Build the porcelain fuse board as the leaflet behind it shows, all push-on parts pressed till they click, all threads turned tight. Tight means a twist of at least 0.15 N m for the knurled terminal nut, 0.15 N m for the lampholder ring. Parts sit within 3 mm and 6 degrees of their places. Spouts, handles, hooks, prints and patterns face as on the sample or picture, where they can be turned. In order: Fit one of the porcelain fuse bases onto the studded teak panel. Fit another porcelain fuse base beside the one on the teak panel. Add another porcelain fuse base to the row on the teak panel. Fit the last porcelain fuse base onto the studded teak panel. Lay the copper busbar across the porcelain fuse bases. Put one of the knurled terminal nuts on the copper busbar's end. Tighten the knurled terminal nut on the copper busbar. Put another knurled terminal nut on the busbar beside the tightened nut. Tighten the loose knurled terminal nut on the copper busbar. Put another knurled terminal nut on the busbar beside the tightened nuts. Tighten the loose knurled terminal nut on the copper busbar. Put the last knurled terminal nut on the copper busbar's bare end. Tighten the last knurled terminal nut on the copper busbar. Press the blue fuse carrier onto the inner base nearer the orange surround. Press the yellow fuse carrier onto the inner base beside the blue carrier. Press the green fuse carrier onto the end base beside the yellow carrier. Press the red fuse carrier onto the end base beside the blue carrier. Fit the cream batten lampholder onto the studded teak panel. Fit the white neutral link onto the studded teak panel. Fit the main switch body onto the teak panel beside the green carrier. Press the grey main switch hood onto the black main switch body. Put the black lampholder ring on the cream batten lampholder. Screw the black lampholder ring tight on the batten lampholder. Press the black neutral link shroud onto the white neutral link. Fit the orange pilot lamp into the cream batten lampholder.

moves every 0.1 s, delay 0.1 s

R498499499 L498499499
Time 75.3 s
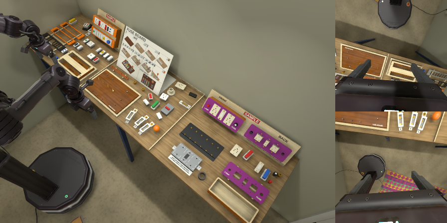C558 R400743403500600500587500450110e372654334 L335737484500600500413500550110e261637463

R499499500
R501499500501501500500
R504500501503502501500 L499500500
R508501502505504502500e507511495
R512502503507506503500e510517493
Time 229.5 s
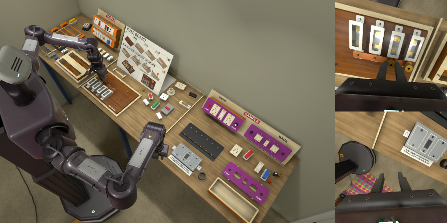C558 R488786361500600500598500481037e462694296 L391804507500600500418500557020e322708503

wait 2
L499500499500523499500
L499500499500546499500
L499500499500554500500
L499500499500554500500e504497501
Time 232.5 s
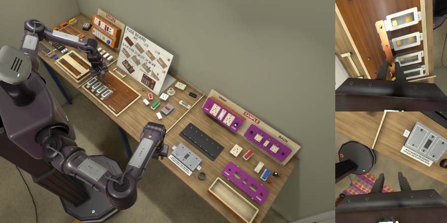C558 R488786361500600500598500481037e462694296 L391804507500600500409500458020e325700503

hold
hold
hold
L499500499500499500510
L499500499500499500509
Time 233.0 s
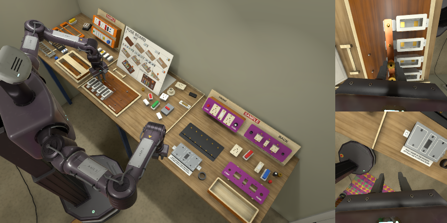C558 R488786361500600500598500481037e462694296 L391804507500600500423500437019e325700503

hold
hold
hold
hold
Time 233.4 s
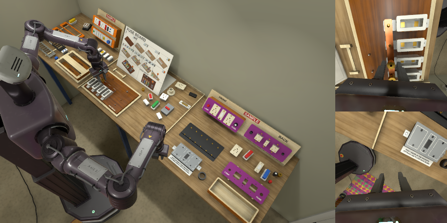C558 R488786361500600500598500481037e462694296 L391805507500600500423500436028e325700503

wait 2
L499492500501500499500
L501484500501498499500
L507480498500487500500
L514480496500474500500e513494502
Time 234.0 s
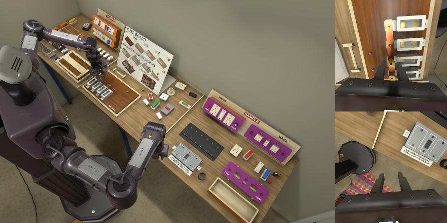C558 R488786362500600500598500481037e462694296 L391800507501600500426501433028e324699503

L519487496500464500500e520495502
L521496495500458500503e525499502
L522499495500457500500e524502502
L522499495500456500500e526501501
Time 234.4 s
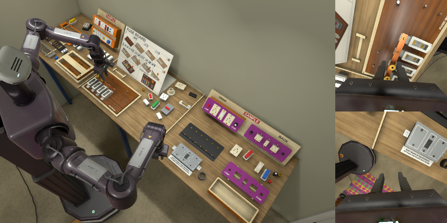C558 R488786361500600500598500481037e462694296 L400796505500600501472501404028e333698504

L521499495500456500500e524503501
L521500495500456500500e524506500
L521499495500456500500e523506500
L522499495500456500500e525505498
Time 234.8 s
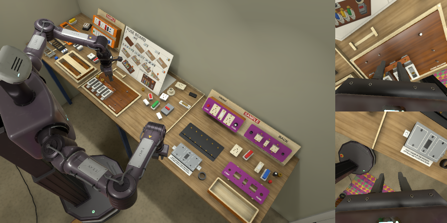C558 R488786361500600500598500481037e462694296 L410796503499600500537501407031e342700504

L522499495500457500500e525504497
L521500495500457500500e525500496
L521500495501456500500e526500496
L522499496501456500500e526500495
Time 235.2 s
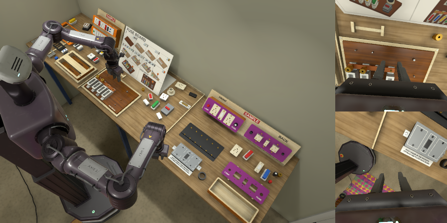C558 R488786361500600500598500481037e462694296 L420796501499600500586501450031e353701502

L521499495500456499500e524499494
Re502499503 L521499495500456499500e523497493
L521500496500457500500e526499492
L521499496500457500500e524504491
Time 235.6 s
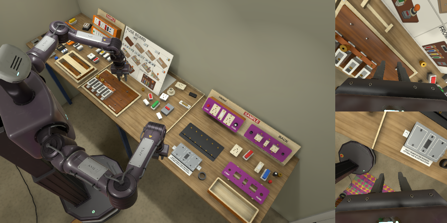C558 R488787361500600500598500481037e462694296 L430796499499600500599501514031e362700499

L523497495500456500500e526500490
L521500495500456500500e525502488
L521500496500456500500e525502488
L521499495500456500500e525504487
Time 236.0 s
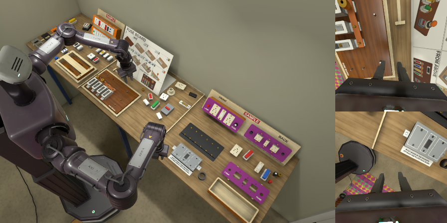C558 R488786361500600500598500481037e462694296 L440796497499600499570501572031e372700495

L521499496501457500500e525503485
L521499495500457500500e524503483
L522499496500456499500e524507484
L521500496500456499500e524506483
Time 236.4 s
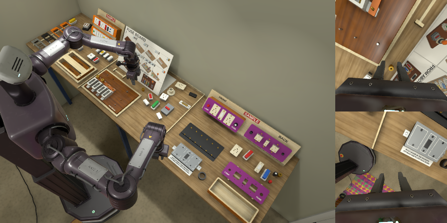C558 R488786361500600500598500481037e462694296 L450796495499600499511501599031e381702489

L519501496500458500500e523507479
L518503496500462500500
L512511497500473500500
L505517498500485500500
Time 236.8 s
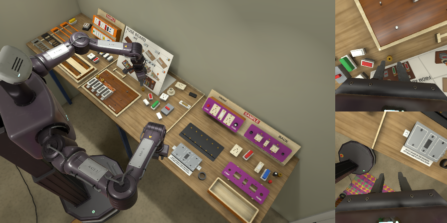C558 R488786361500600500598500481037e462694296 L459797493500600499453501588031e390706481

L500511500500494499500
L498503500
hold
hold
